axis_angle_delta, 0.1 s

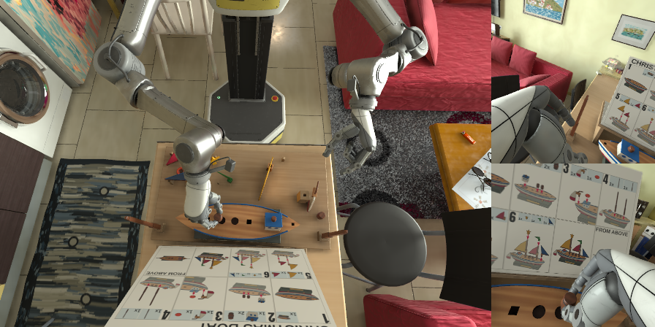R 836 -73 1033, 15 33 -93, 93 -37 2, 8, tips 16 34 133, 17 66 135, 7 49 68, -11 46 60. L 693 250 1124, 49 -59 -64, -77 -64 0, 29, tips 14 -20 134, 16 -83 136, 6 -47 80, -11 -43 71. Base. Camera 931 9 1767, -33 0 -94, -2 100 0

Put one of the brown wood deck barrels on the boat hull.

right position: 0.3 0.9 -1.2; rotation: 0.21 -0.19 0.96 1.8; gripper: 0.0; thumb: 0.5 3.7 -1.8; index: 0.7 -3.8 -1.9; middle: 0.0 0.0 0.1; ring: 0.0 0.0 0.0
left position: 0.0 0.0 0.0; gripper: 2.9; thumb: 0.0 0.0 0.0; index: 0.0 0.0 0.0; middle: 0.0 0.0 0.0; ring: 0.0 0.0 0.0
base: 0.0 0.0 0.0
